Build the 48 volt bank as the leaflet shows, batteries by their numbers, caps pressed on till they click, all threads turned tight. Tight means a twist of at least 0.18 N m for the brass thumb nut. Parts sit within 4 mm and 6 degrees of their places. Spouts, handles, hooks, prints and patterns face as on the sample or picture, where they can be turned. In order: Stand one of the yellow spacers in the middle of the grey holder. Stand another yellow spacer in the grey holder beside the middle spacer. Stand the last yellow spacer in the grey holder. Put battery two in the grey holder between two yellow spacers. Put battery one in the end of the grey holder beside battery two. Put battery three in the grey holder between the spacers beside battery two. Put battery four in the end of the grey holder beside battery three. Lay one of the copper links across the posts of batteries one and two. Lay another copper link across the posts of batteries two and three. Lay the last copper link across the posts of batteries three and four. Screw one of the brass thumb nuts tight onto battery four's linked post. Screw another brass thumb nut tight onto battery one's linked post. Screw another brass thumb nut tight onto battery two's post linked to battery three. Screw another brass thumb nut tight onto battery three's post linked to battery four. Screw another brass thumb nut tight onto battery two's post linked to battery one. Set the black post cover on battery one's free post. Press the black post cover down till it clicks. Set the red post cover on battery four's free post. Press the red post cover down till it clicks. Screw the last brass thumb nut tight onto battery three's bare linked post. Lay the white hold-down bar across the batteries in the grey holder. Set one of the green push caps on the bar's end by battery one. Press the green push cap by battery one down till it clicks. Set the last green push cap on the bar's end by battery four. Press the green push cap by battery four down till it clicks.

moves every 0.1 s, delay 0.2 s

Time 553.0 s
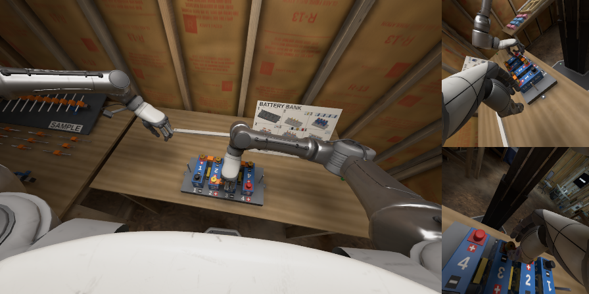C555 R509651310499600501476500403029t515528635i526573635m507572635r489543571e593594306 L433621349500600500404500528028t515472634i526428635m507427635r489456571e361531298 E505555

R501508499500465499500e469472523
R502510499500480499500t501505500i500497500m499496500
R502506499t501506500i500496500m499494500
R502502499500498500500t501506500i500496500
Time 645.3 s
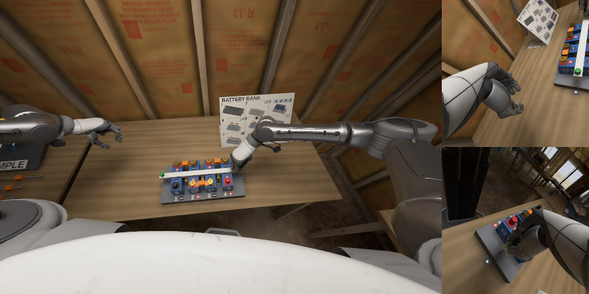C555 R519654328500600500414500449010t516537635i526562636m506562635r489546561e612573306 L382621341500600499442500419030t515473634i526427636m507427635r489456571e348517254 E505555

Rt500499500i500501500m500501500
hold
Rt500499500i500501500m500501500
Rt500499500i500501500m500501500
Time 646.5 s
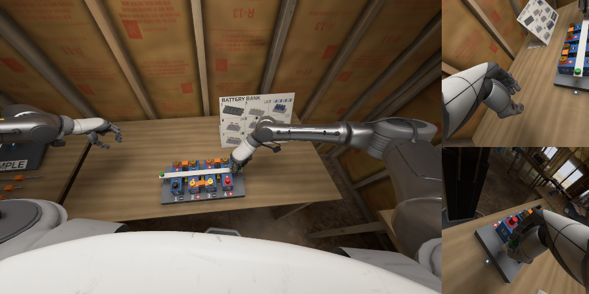C555 R519653328500600500414500449022t515532634i525570635m506570635r489544570e612572306 L382621341500600499442500419030t515473634i526427636m507427635r489456571e348517254 E505555

R500488498
hold
R501497499
hold
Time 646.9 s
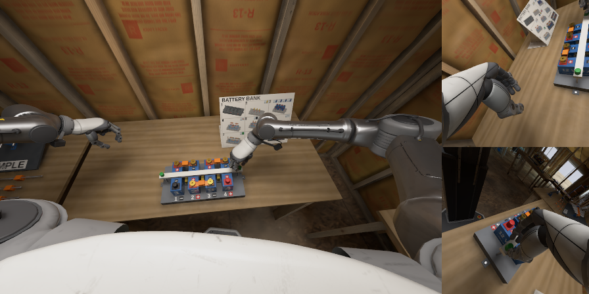C555 R519649328500600500414500449021t515532635i525569635m506570635r489544571e613570306 L382621341500600499442500419030t515473634i526427636m507427635r489456571e348517254 E505555

Rt501504500i500497500m500497500
Rt501506500i500496500m500495500
Ri500496500
Rt501505500i500496500m500495500
Rt501505500i500496500m500495500
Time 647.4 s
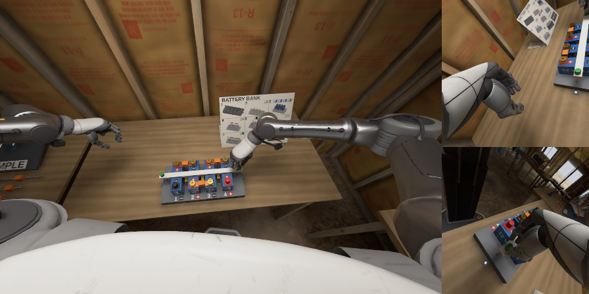C555 R519649328500600500414500449014t516536635i525566635m506566635r489544571e613570306 L382621341500600499442500419030t515473634i526427636m507427635r489456571e348517254 E505555

Rt501505500i500495500m500495500
Rt501505500i500495500m500495500
Rt501505500i500495500m500495500
R501501498i500495500m500495500
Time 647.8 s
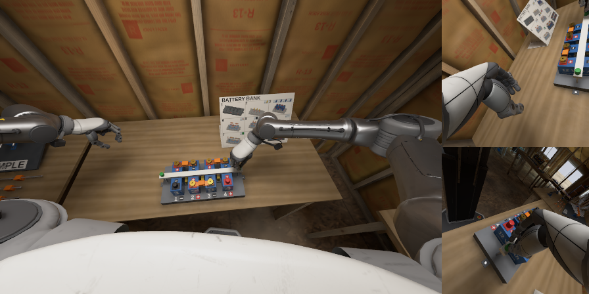C555 R519649328500600500414500449003t517542635i525561635m506560635r489544571e613570306 L382621341500600499442500419030t515473634i526427636m507427635r489456571e348517254 E505555

R501504498t500505498i500497499m500498499
R501508499t502518493i498491497m500492496r500500498
R501509499t504531485i496485493m499486492r500500497
R500511498499500500500t505540477i495480490m498482489r500500497
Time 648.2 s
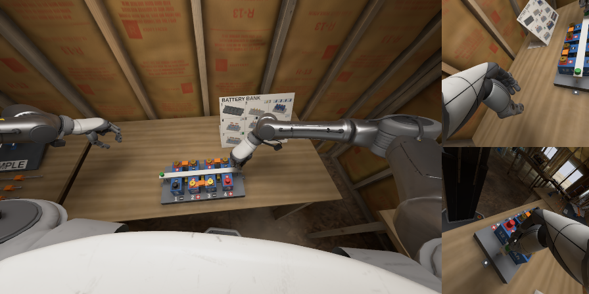C555 R519650328500600501414500449000t518546634i526556635m507555634r489544570e613571306 L382621341500600499442500419030t515473634i526427636m507427635r489456571e348517254 E505555

R500515498t505539477r500500497
R499516497t505538477m500491494r500500497
Rt505537478m500497498r500500497
Rt505536478i495477489r500500497
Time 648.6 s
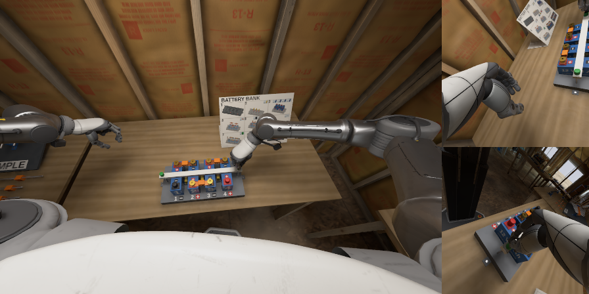C555 R519651329500600501414501449000t519550633i525559636m505541626r489544567e612571307 L382621341500600500442500419030t515473634i526427636m507427635r489456571e347517255 E505555

Rt505536478r500501497
Rt505536478r500501497
Rt505536478
Rt505536479r500501498
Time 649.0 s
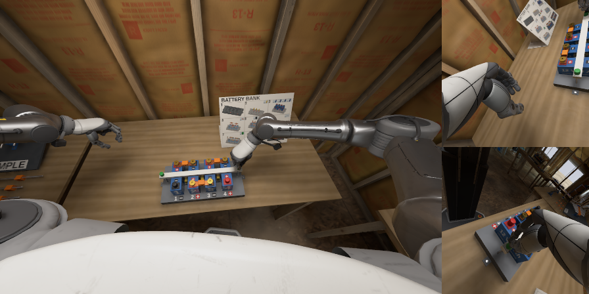C555 R519651329501600501414501449000t519550633i526559636m505541626r489544563e612571307 L382621341500600500442500419030t515473634i526427636m507427635r489456571e347517256 E505555

R498510496t505536479
R498501496t505536479r499501499e499500501
R498492496t505536478r499501499e501493502
R498483498t502520490i496483493m500504503r500501500
R501481498t502520490i496481493m500503503r500500501
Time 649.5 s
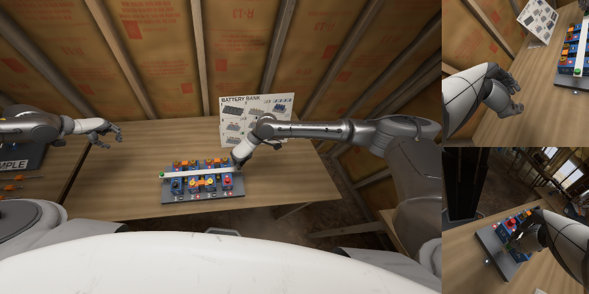C555 R519650328501600500414500449000t519555632i526560637m505540626r489546560e612570307 L382621341500600499442500419030t515473634i526427636m507427635r489456571e347517254 E505555

Rt502521489i496481492
Rt501517492i496483493m500503502r500499502
Rt500511495i495487495m501505503r500499502
Rt501513494i494487495m500503502r500499502
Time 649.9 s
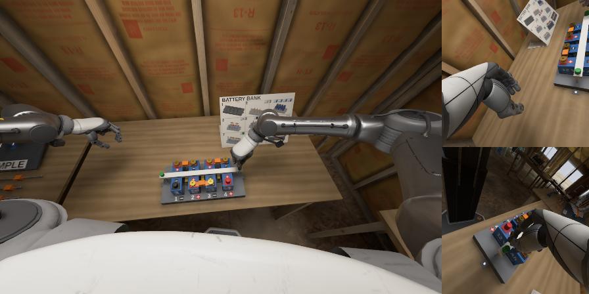C555 R519645328500600500414500449000t519555632i528559637m505542628r489546561e614567307 L382621340500600500442500419030t515473634i526427636m507427635r489456571e348517254 E505555

Rt501513494
R500499498t500507497i496489496m501504503r500501498
R500499498t501504497i497490496m501505503
Rt500499499i498493498m501507504r500501497
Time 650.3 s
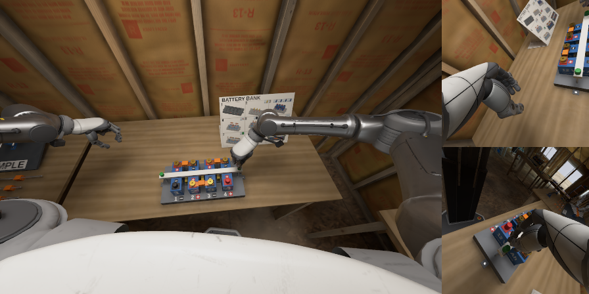C555 R519645328500600500414500449000t519554632i527560637m505544629r489545563e613567307 L382621341500600499442500419030t515473634i526427636m507427635r489456571e348517254 E505555

Rt499496500i499495499m501508504r500501498
Rr500500501
Ri499496499r500499503
R501499499m500507504r500498504
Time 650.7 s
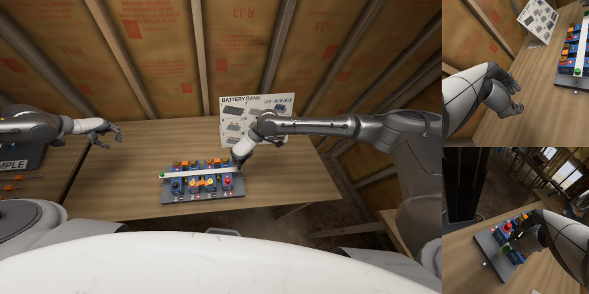C555 R519645328500600500414500449000t519551632i527559637m506546631r489546560e613567307 L382621341500600499442500419030t515473634i526427636m507427635r489456571e348517254 E505555

R506493499500502500500t500498500
R514486500500503500500i499497499r500499502
R530480502500506500500t499492501i500503500m500512504r500500502
R544478503500508500500t497480502i501513501m501523504r500499505
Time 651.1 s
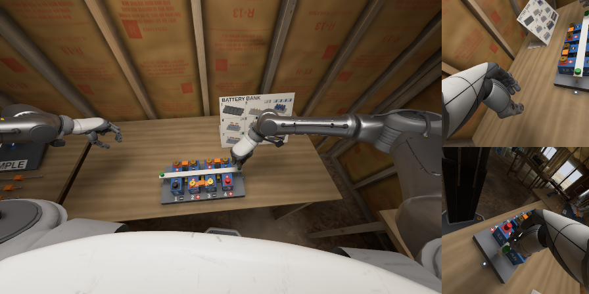C555 R520643328500600500413500450000t519550632i527558637m506548632r489545564e616565305 L382621340500600499442500419030t515473634i526427636m507427635r489456571e348517254 E505555

R553480504500510500500t495472501i500520500m500527503r500499506
R556482503500510500500i499519500m500520501r500499505e534476468
R557482504500511500500t498488500i499511499m500510500e531477466
R556482505500511500500t499497500i499504499e527476467
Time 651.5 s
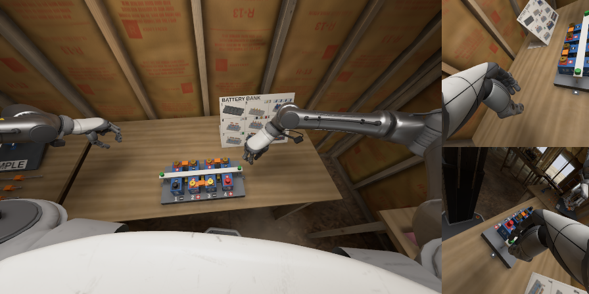C555 R538635330500600500408500461029t515528633i528573637m506572636r489543570e630556293 L382621340500600499442500419030t515473634i526427636m507427635r489456571e347517254 E505555

R556483505500510500500i499500499
R556483505500510500500
R555483504499510499500
R552485504499510499500t500501501i500499500
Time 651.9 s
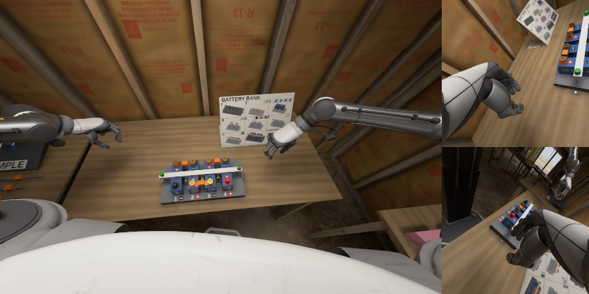C555 R561627332499600501403500476042t514522633i526580636m506579636r489543571e641546278 L382621341500600499442500419030t515473634i526427636m507427635r489456571e347517254 E505555

R540488503500507500500
R527492502500505500500
R514496500
hold
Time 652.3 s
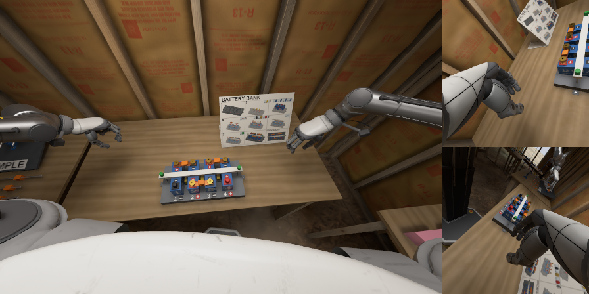C555 R579622334499600500401499487041t514522634i526579636m506579636r489543571e645542270 L382620341500600500442500419030t515473634i526427636m507427635r489456571e347517254 E505555

R500499499
hold
hold
hold
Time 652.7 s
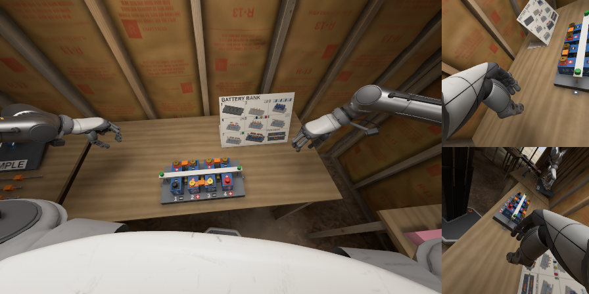C555 R583621334500600500401500489040t514523634i526578636m506579636r489543571e646541268 L382621341500600499442500419030t515473634i526427636m507427635r489456571e347517254 E505555

hold
hold
hold
hold
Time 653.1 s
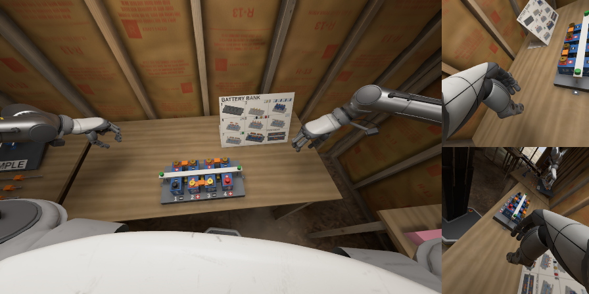C555 R582621334500600500401500489040t514523634i526578636m506579636r489543571e646541268 L382621341500600499442500419030t515473634i526427636m507427635r489456571e347517254 E505555

hold
hold
hold
hold
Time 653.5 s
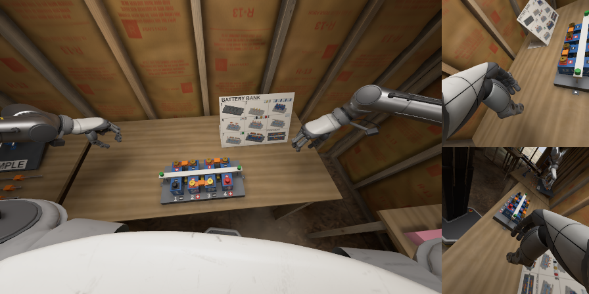C555 R582621334500600500401500489040t514523634i526578636m506579636r489543571e646541268 L382621341500600499442500419030t515473634i526427636m507427635r489456571e347517254 E505555

done
